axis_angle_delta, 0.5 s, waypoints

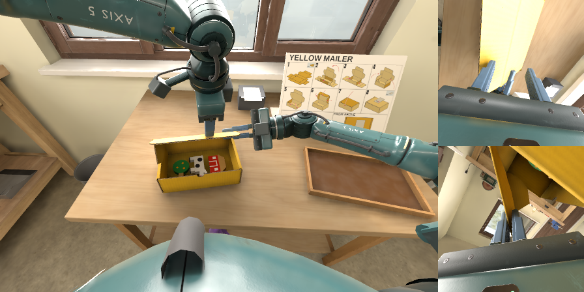R 484 -87 912, 16 97 -18, -69 -2 -72, 7. L 447 -32 995, 30 2 -95, 95 1 31, 55. Base. Head -8 46. Camera 109 -12 1258, 69 -10 -72, -14 -99 0

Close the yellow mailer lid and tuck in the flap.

right position: -0.4 0.1 -0.6; rotation: 0.07 -1.00 -0.05 4.4; gripper: 0.0
left position: -1.4 -0.2 -7.3; rotation: -0.14 -0.99 -0.05 2.1; gripper: 4.8
